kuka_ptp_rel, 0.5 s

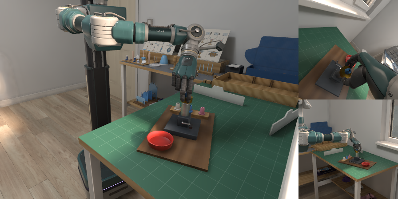R joints 84 -7 -89 57 51 -103 113, 631 103 944, -1 2 -100, 61 -79 -2, 36, tips 14 21 124, 24 72 126, 6 72 125, -10 40 66, -22 39 60. Torso joints 686. Camera 1063 -342 1179, -77 51 -39, 54 84 4

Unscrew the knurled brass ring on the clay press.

PTP_REL {A1 0.87, A2 9.87, A3 -2.33, A4 16.03, A5 -1.97, A6 13.47, A7 -16.87}
GRIP(19.4)
SET_thumb({thumb_x 1.5, thumb_y 16.4, thumb_z -4.5})
SET_index({index_x -1.1, index_y -7.5, index_z -2.3})
SET_middle({middle_x 0.0, middle_y -6.7, middle_z -2.3})
SET_ring({ring_x 0.1, ring_y 0.4, ring_z -5.0})
SET_little({little_x 1.0, little_y 0.0, little_z -3.4})
SET_torso({t1 2.2})
